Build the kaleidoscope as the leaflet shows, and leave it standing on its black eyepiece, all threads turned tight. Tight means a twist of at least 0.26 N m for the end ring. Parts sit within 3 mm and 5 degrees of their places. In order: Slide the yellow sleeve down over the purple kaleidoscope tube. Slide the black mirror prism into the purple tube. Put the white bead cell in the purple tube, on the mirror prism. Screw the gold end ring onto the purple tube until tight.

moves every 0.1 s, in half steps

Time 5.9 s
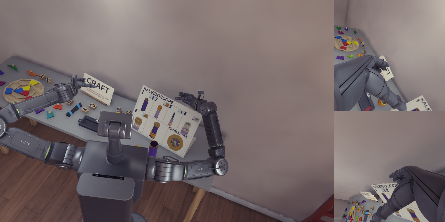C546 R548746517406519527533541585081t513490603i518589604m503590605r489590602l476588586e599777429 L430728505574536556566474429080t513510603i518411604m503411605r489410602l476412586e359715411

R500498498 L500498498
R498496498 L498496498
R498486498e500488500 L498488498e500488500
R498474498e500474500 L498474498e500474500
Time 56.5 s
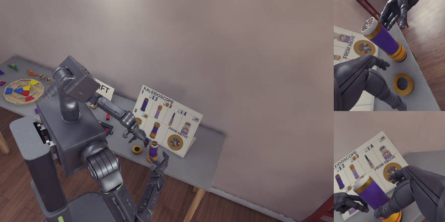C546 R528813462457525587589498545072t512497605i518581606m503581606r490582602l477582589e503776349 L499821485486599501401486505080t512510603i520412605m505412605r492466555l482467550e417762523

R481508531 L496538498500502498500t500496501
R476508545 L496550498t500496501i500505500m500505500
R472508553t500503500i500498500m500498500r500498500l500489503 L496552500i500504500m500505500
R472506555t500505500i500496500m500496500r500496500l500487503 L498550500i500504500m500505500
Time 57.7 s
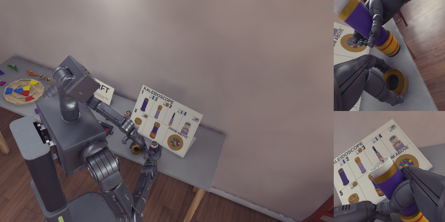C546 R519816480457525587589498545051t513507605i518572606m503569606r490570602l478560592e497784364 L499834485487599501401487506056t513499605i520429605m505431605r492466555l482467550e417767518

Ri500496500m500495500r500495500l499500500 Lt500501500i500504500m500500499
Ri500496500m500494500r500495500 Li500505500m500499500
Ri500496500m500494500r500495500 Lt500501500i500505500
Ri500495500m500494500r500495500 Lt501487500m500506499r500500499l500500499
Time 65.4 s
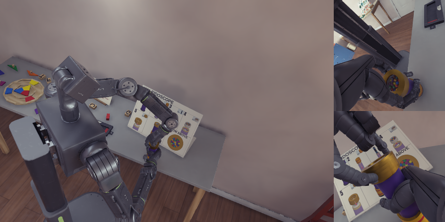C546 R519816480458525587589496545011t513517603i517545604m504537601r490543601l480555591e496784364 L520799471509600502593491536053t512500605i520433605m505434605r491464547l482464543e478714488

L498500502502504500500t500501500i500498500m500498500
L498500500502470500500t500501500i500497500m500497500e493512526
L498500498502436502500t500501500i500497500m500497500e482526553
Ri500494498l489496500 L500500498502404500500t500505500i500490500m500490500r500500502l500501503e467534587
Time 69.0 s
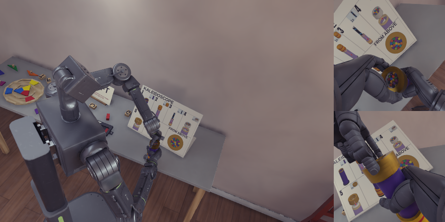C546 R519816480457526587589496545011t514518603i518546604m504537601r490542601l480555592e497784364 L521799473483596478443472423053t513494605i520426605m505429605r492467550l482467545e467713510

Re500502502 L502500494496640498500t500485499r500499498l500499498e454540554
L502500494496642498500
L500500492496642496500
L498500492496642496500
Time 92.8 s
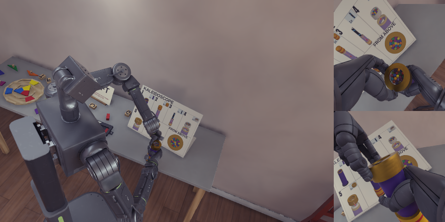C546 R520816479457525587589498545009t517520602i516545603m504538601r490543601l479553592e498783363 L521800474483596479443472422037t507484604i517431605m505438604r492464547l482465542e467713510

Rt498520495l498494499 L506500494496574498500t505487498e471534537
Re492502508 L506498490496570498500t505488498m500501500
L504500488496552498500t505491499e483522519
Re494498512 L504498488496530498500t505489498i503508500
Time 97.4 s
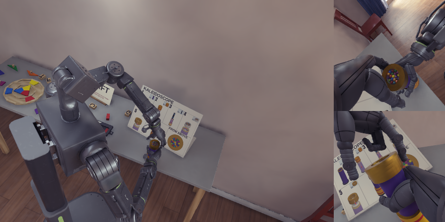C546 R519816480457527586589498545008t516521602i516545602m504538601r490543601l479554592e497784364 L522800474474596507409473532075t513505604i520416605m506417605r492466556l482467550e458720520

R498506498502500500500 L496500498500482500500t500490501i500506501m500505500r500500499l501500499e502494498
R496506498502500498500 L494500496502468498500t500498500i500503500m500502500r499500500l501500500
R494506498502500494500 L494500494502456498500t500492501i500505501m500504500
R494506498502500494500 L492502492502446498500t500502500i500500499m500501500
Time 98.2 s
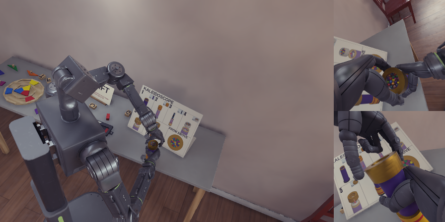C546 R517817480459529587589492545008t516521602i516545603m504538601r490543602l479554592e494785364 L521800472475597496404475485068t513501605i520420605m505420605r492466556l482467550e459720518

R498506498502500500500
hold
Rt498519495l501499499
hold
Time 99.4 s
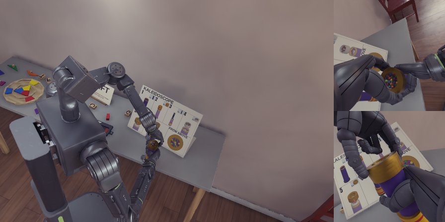C546 R517817480459529587589491545008t516521602i516545603m504538601r490543602l479555591e494785364 L520800472475597495405474483055t513494604i520426605m505426605r492466555l482467550e460720518

L498500498500504500500t501477498i499513500m500511499
L498500498500512500500
L498500498500522500500t501477497i500514499m500511498r499500498l501500498
L500500498500536500500m500511498r499500498
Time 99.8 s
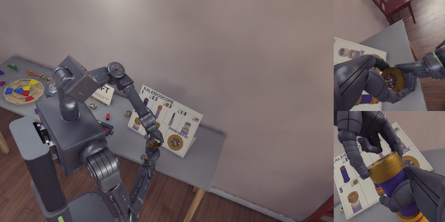C546 R517817480460529587589491544008t516521602i516545603m504538601r490543602l479555591e494785364 L520800472475597498404475490053t515493605i520427605m504428605r492466552l483467547e459720518

L500500496500548500500t499477497r500500498l501500498
L500500496500554502500
L498500496500554502500t494477497r500500498l500500498e500490500
L498500494498546500500
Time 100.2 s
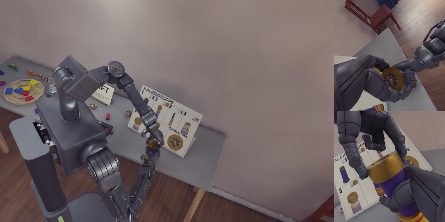C546 R517817480460528587589491544008t516521602i516545603m504538601r490543602l479555591e493785364 L520800472475597506405474518052t518493605i519427605m503429605r492466550l483467545e459719519

L498500496498536500500t492477497m502509499r500500498
Rt499519496i500487495l499499500 Lt490477496r500499498l500499499
Lt488477496i500512500m503509499
hold
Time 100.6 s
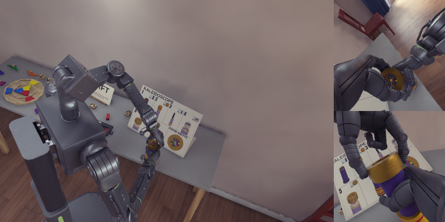C546 R517817480461528587590491543008t516521602i514545602m504538601r490543602l478555591e492785364 L520800471476597508407475528052t519493605i519427605m504428605r492466548l482466544e459718519

Lt486477496r500499499l500499499
hold
Rt499515497i502490496r500498499 Lt494484498i501509500m501507499
R498506498t499505499i501497499r500499500 L498500500500502502500t496494500i500503500m501503500
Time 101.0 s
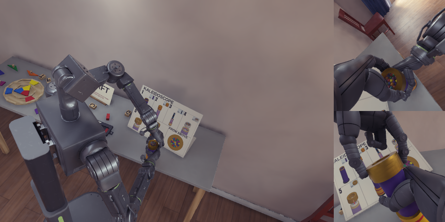C546 R517817480461528587590491543009t517520602i515545602m504538601r490543602l478555591e492785364 L520800471476597508407475528053t519493605i519427605m504428605r492465547l482466543e459718519

R498504498t500499500i499500500r500501500l500501500 L498500500500500502500t501500500i500499500m500499500r500501501l500501501
Ri499501500m500501500r500501500l500502500 L498500500500496502500t500501500i500499500
R498502498t499499500i499501500m500502500r500502500l500503500 L498498500500494502500t499501500i500498500m500498500
R498500498t499499500i499502500m500503500r500503500l500503500 Lt499502500i500498500m500498500
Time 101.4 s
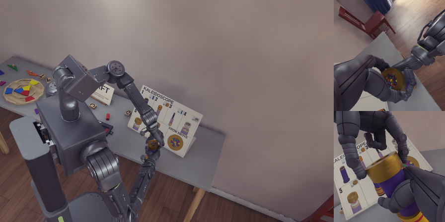C546 R517817480460528587589491544015t517517603i514548603m504540602r490545602l479557591e493785364 L520800471475597507407474526057t519496605i519425605m504426605r492466548l482467544e459718519

Rt499496500i499507501m500509501r500504500l500506500 L498494500t498506500i500494500m500494500r500500501l500500501
Rt497490501i500515502m500521503r499519501l499509501 L498480498t496511500i500491500m501490500r500500503l501501502
Rt496482501i500519501m500526503r499523501l498515501 L498462500t495508500i501493500m501492500r500501503l501501504
R498498498t495477500i503521501m500527503r499526500l498516499 L498440498r500501503
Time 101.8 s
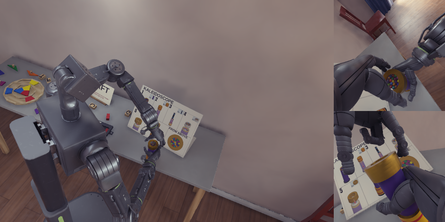C546 R517817479459528587589491545048t514503604i514566605m504562605r489565603l477571593e493784364 L520797471475597507407474525076t515505605i519416605m504417605r492467551l482468547e458717519

R498498498t497479498i502517501m500524501r501519500l500515496 L496426500t497500500m501499500r500500504
Rt500490499i502514500m500517500r501515499l500510496 L496416498l500500502e490446508
Rt501499501i502508500 L498412500r499499503
Rt501504502m500504500r500505499 L498416500
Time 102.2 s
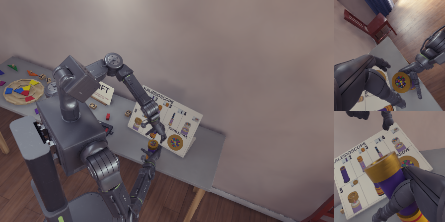C546 R517817479459528587589491545081t512490603i517583605m504583605r490583602l476583588e493785364 L520782471475597507407474525076t513505605i520416605m505417605r492466555l482468549e457708521

R500498496t500505502 L498424500
R507498482 L496450498l500500501
R513496466t500503501 L498474500
R522496451
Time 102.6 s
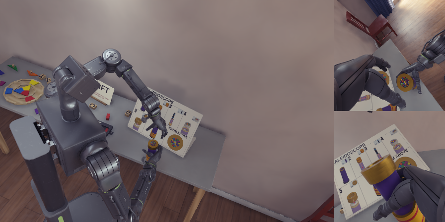C546 R519816476459528587589491545077t513494605i518583605m504584605r490584602l476583588e494784361 L520774471475597507407474525076t513505605i520416605m505417605r491466556l482468550e455703522

R526496441
R528490435t500501500
R531484431
R535474421
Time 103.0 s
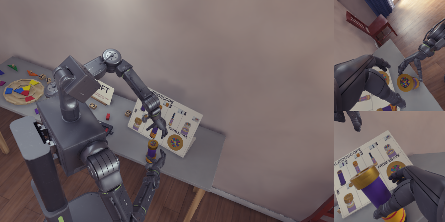C546 R524815465459528587589491545076t513495605i518583605m504584605r490584602l476583588e497780353 L520774471475597507407474525076t513505605i520416605m505417605r491466556l482468550e455703522

R537466415
R535466421
R528470437
R517480461
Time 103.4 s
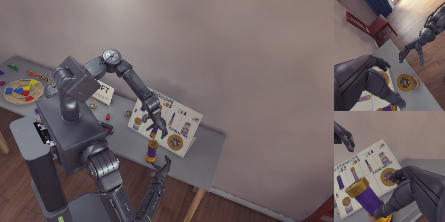C546 R531809452459528587589491545076t513495605i518583605m504584605r490584602l476583588e501772341 L520774471475597507407474525076t513505605i520416605m505417605r491466556l482468550e455703522

hold
hold
hold
hold
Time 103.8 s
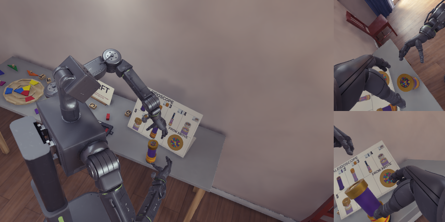C546 R531809450459528587589491545076t513495605i518583605m504584605r490584602l476583588e501771340 L520774471475597507407474525076t513505605i520416605m505417605r491466556l482468550e455703522

hold
hold
R496500500
hold
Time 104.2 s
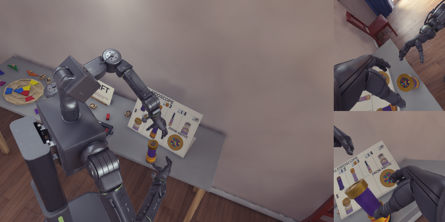C546 R531809450459528587589491545076t513495605i518583605m504584605r490584602l476583588e501771340 L520774471475597507407474525076t513505605i520416605m505417605r491466556l482468550e455703522

hold
hold
hold
hold
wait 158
done
